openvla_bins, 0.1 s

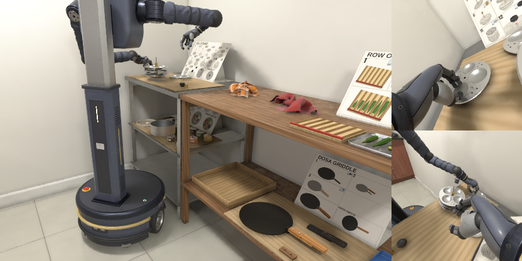R -66 -552 1852, -24 97 -5, -86 -18 48, 29, tips 15 25 124, 23 69 125, 6 69 125, -10 40 66, -21 39 60. L -352 -454 2160, 19 73 65, -45 66 -61, 15, tips 15 -33 124, 24 -62 125, 6 -63 125, -10 -40 66, -22 -39 60. Base. Camera 1168, 2 -95 -33

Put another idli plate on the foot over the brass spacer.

128 128 128 128 128 128 76 128 128 128 128 128 128 128 128 128 128 128 128 128 128 128 123 131 118 128 128 128 52 128 128 128 128 128 128 128 128 128 128 128 128 128 128 128 128 128 128
